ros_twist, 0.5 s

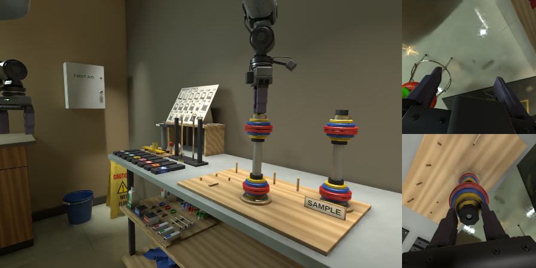R 328 -684 308, 0 0 -100, -100 -10 0, 43. L 278 160 222, 0 0 -100, 0 -100 0, 94. Base. Camera -391 -611 309, 98 15 -12, 16 -99 1

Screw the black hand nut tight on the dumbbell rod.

right_twist: {linear: {x: 0.000, y: 0.000, z: 0.000}, angular: {x: 0.00, y: -0.02, z: 1.96}}
right_gripper: {position: 0.043}
left_twist: {linear: {x: 0.000, y: 0.000, z: 0.000}, angular: {x: 0.00, y: 0.00, z: 0.00}}
left_gripper: {position: 0.094}
cmd_vel: {linear: {x: 0.000, y: 0.000}, angular: {z: 0.000}}
